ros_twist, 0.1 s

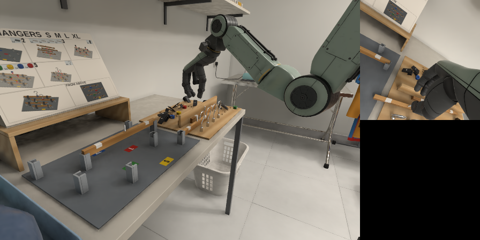R 538 -280 163, -9 1 -100, 88 -47 -9, 24, tips 20 35 149, 31 77 150, 8 78 149, -13 48 80. Base. Camera 365 490 346, 27 -89 -36, -95 -30 2

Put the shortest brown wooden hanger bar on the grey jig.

twist: {linear: {x: 0.040, y: 0.140, z: -0.166}, angular: {x: -0.02, y: -0.20, z: 0.66}}
gripper: {position: 0.023}
thumb: {thumb_x: 0.000, thumb_y: 0.000, thumb_z: 0.000}
index: {index_x: 0.000, index_y: 0.000, index_z: 0.000}
middle: {middle_x: 0.000, middle_y: 0.000, middle_z: 0.000}
ring: {ring_x: 0.000, ring_y: 0.000, ring_z: 0.000}
cmd_vel: {linear: {x: 0.000, y: 0.000}, angular: {z: 0.00}}
